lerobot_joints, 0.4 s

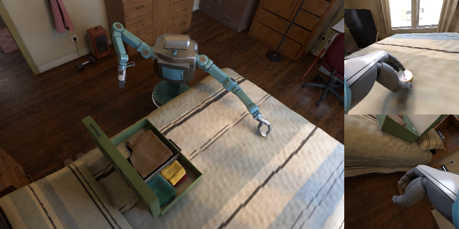R joints 57 120 -32 141 83 -44 46, 472 -375 89, -6 0 -100, 100 0 -6, 36, tips 15 21 124, 21 72 125, 4 72 125. L joints 87 62 -41 32 33 -43 86, 655 814 27, 57 14 -81, 13 -99 -9, 41, tips 16 -18 124, 21 -71 125, 4 -77 126. Torso joints 7. Base. Camera 1717 172 1409, -61 -5 -79, -18 98 7
{"right_j1.pos": 57.1, "right_j2.pos": 120.1, "right_j3.pos": -31.9, "right_j4.pos": 140.8, "right_j5.pos": 82.8, "right_j6.pos": -44.4, "right_j7.pos": 46.0, "right_grip.pos": 38, "right_thumb_x.pos": 14.9, "right_thumb_y.pos": 21.0, "right_thumb_z.pos": 124.0, "right_index_x.pos": 20.9, "right_index_y.pos": 72.2, "right_index_z.pos": 124.9, "right_middle_x.pos": 4.2, "right_middle_y.pos": 72.3, "right_middle_z.pos": 125.4, "left_j1.pos": 87.5, "left_j2.pos": 62.1, "left_j3.pos": -40.6, "left_j4.pos": 32.4, "left_j5.pos": 33.3, "left_j6.pos": -43.2, "left_j7.pos": 86.4, "left_grip.pos": 43, "left_thumb_x.pos": 15.6, "left_thumb_y.pos": -17.8, "left_thumb_z.pos": 124.1, "left_index_x.pos": 21.0, "left_index_y.pos": -71.1, "left_index_z.pos": 125.0, "left_middle_x.pos": 3.6, "left_middle_y.pos": -76.7, "left_middle_z.pos": 125.6, "t1.pos": 6.5, "forward.pos": 0.0, "left.pos": 0.0, "turn_left.pos": 0.0}

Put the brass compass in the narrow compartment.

{"right_j1.pos": 57.1, "right_j2.pos": 120.0, "right_j3.pos": -31.9, "right_j4.pos": 140.8, "right_j5.pos": 82.7, "right_j6.pos": -44.4, "right_j7.pos": 46.0, "right_grip.pos": 38, "right_thumb_x.pos": 15.3, "right_thumb_y.pos": 20.1, "right_thumb_z.pos": 124.8, "right_index_x.pos": 21.0, "right_index_y.pos": 72.3, "right_index_z.pos": 124.9, "right_middle_x.pos": 4.6, "right_middle_y.pos": 72.3, "right_middle_z.pos": 125.4, "left_j1.pos": 87.1, "left_j2.pos": 63.6, "left_j3.pos": -40.1, "left_j4.pos": 35.4, "left_j5.pos": 33.8, "left_j6.pos": -45.6, "left_j7.pos": 86.7, "left_grip.pos": 27, "left_thumb_x.pos": 15.6, "left_thumb_y.pos": -33.7, "left_thumb_z.pos": 122.1, "left_index_x.pos": 20.4, "left_index_y.pos": -63.7, "left_index_z.pos": 123.5, "left_middle_x.pos": 4.6, "left_middle_y.pos": -67.7, "left_middle_z.pos": 123.6, "t1.pos": 6.6, "forward.pos": 0.1, "left.pos": 0.1, "turn_left.pos": 0.0}
